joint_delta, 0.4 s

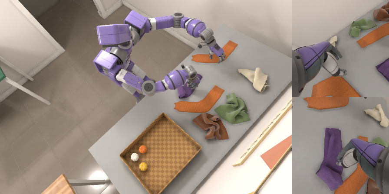R joints 106 6 -80 63 73 -81 5, 562 36 62, -28 -34 -90, 58 69 -44, 3, tips 15 38 125, 21 56 126, 4 56 125, -13 56 122. L joints 98 49 -59 81 62 -66 19, 656 278 135, 0 1 -100, -99 16 0, 47, tips 15 -16 124, 21 -78 125, 4 -78 125, -13 -78 122. Torso joints 386. Base. Camera 812 -579 1311, -36 28 -89, 85 49 -19

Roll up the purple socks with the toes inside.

R463639533725444605586510t500495500i500505499m500505500r500505500 L501500500500500499500501t500500499i500499500m500500500r500500500 B500500500
